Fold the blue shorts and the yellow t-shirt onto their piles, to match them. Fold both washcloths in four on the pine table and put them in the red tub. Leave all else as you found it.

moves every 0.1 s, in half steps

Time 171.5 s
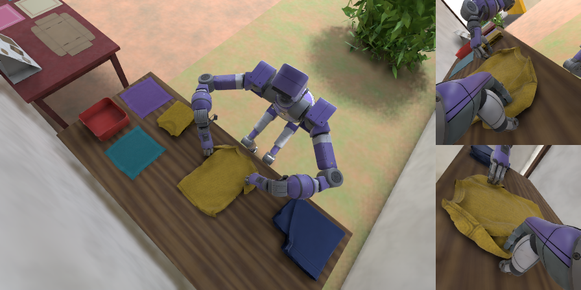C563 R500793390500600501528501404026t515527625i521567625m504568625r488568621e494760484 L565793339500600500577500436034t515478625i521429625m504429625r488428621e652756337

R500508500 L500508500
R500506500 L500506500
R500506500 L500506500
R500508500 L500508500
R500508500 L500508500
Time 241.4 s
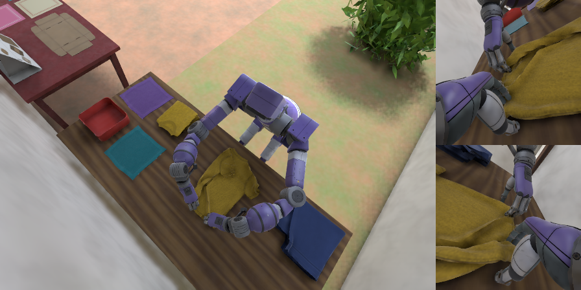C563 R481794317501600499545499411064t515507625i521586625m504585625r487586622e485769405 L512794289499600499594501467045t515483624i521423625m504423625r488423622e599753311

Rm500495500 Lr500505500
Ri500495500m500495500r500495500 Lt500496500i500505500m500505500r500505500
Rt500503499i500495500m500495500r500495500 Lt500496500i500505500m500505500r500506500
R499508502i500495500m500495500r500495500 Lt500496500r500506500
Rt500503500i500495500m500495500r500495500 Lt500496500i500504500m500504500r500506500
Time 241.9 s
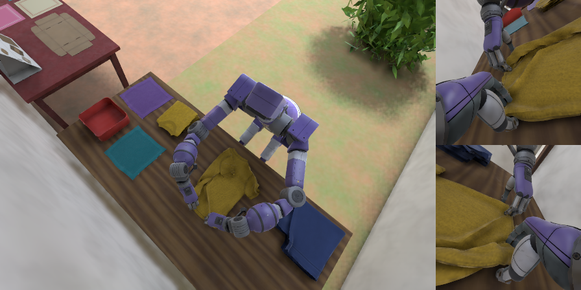C563 R481794317501600499545499410053t515511624i521580625m504579625r487578622e485769405 L512794289499600499594501467032t515477624i521429625m504430625r488432622e599753311

Rt500505500i500495500m500496500r500495500 Lt500496500i500504500m500504500r500506500
Rt500505500i500495500m500496500r500495500 Lt500496500i500504500m500504500r500506500
Rt500505500i500495500m500496501r500495500 Lt500495500i500505500m500504500r500506500
Rt500505500i500495500m500496501r500495500 Lt500495500i500505500m500504500r500506500
Rt500504500i500495500m500496500r500495500 Lt500495500i500505500m500504500r500506500
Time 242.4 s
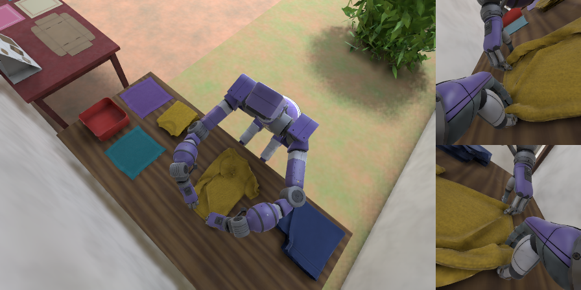C563 R481794317501600499545499410042t515518624i521575626m504574625r487570622e485769405 L512794290499600499594501467021t515470625i521433625m504435625r488441622e599753312

Rt500504500i500494500m500495500r500495500 Lt500495500i500505500m500504500r500506500
R498510501t500504500i500494500m500495500r500495500 L501510496t500495500i500506500m500505500r500506500
Rt500504500i500494500m500495500r500495500 Lt500495500i500506500m500505500r500506500
Rt500504500i500493499m500495500r500495500 L503510497t500495500i500507500m500505500r500506499
Rt500504500i500493499m500495500r500495500 Lt500495500i500502499m500505500r500506499
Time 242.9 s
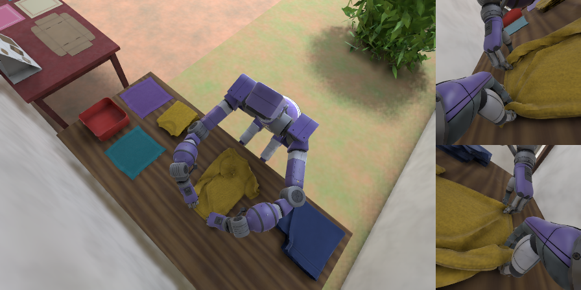C563 R481794317501600499545498411031t515524624i521570626m504569625r487563622e485769405 L511794290498600500594501467009t515463625i521438627m504441625r488450622e599753312

Rt500504500i500493499m500495500r500495500 L503510497t500495500i500501499m500505500
Rt500505500m500495500r500495500 Lt500495500m500505500
Rt500505500i500495500m500495500r500495500 L503508497t500494500m500506500
Rt500505500i500495500m500495500r500495500 Lt500493499m500506499
Rt500505500i500495500m500501500r500494500 Lm500501499
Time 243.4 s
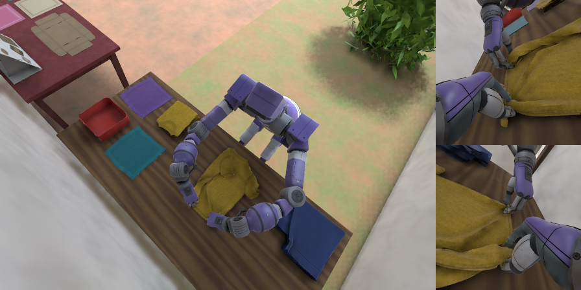C563 R481794317501600499545498411020t515530624i521565626m504565625r487555622e485769405 L511794290499600499594501466003t516458625i521437626m504444627r488453621e599752312

R497510503t500505500i500493500m500501500r500494500 Lt500491497i500506499m501505498r500495500
Rt500505500i500493499r500494500 Lt502479491i499513496m501509496
Rt500505500i500497499r500495500 Lt503469483i499520492m501513494
Rt500505500 Lt504467481i499520492m501514493
Rt500506499 Lt503468482
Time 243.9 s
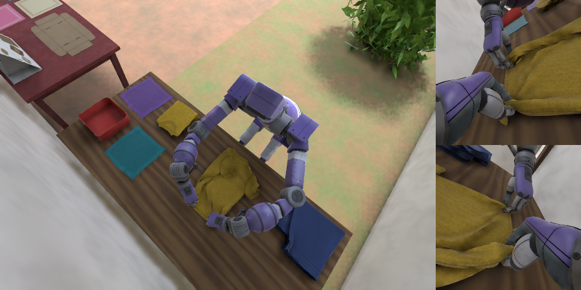C563 R481794317501600499545499410014t515536625i522564626m504566625r487548622e485769405 L512794289499600499594501466000t516455624i522440625m504444626r488448621e599752312

Rt500506499 L502510499i499518493
Rt500506499
Rt500504500
Rt500504500
Rt500504500
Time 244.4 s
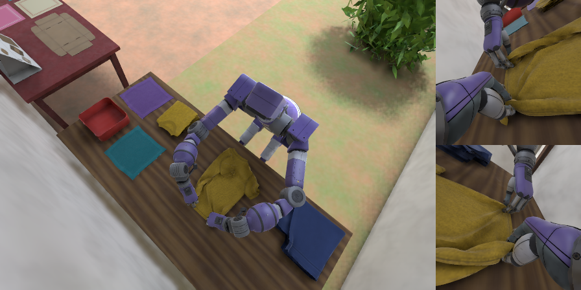C563 R481794317500600499545499410008t515542624i522564626m504566625r487547622e485769405 L512794289499600499594501467000t517456624i522440625m505444626r488448621e599753312

Rt500504500
Rt500504500 L502508499
Rt501506498i499495499m500499500r500509500
Rt502517492i499488496m500495498r500511500
Rt504528485i499481493m500491497 L503510497
